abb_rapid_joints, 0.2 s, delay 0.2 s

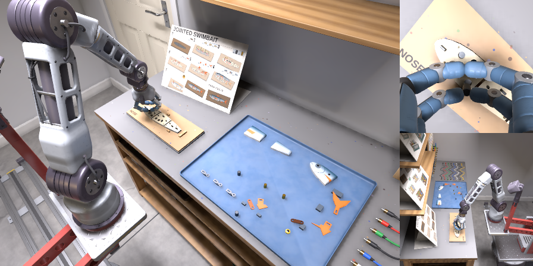R joints -26 15 129 15 22 58, 720 223 58, 18 19 -96, 70 -71 -1, 0, tips 19 -8 130, 18 5 130, -18 11 131, -18 -11 131. Torso joints 303. Base. Camera 290 -616 806, 44 54 -72, 70 -71 -9
MoveAbsJ [-25.7,15.4,129.0,15.1,22.0,57.8], vmax, fine, tool0;
g_MoveTo 0.0;
Set_thumb [18.6,-7.8,129.9];
Set_index [18.4,5.4,129.9];
Set_middle [-18.4,11.4,130.7];
Set_ring [-18.4,-11.2,130.7];
Set_torso [303.2];
Set_base [0.0,0.0,0.0];

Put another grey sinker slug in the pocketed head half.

MoveAbsJ [-26.1,16.8,128.7,12.9,21.1,60.0], vmax, fine, tool0;
Set_thumb [18.6,-7.0,129.1];
Set_index [18.4,3.3,128.2];
Set_middle [-18.4,7.5,128.7];
Set_ring [-18.4,-7.4,128.7];
